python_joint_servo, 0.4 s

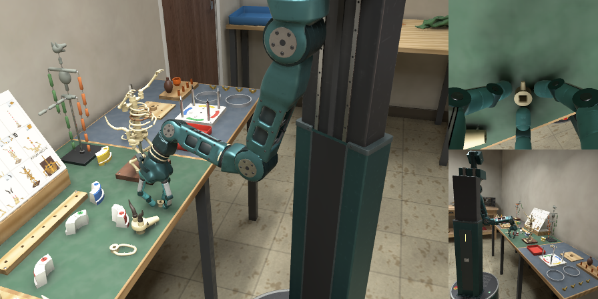R joints 73 10 91 28 -73 135, 248 -371 796, 0 2 -100, -88 48 1, 31, tips 0 -24 152, 20 12 152, -21 12 152. Torso joints 705. Base. Camera 753 608 1592, -53 -68 -50, -77 63 -4
arm.servo_j([1.269, 0.175, 1.595, 0.490, -1.280, 2.353])
arm.gripper.move(0.031)
arm.move_thumb(0.000, -0.024, 0.152)
arm.move_index(0.020, 0.012, 0.152)
arm.move_middle(-0.021, 0.012, 0.152)
torso.move(0.705)
base.move(0.000, 0.000, 0.000)

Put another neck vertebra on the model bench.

arm.servo_j([1.263, 0.198, 1.687, 0.472, -1.381, 2.409])
base.move(0.000, 0.000, 0.001)
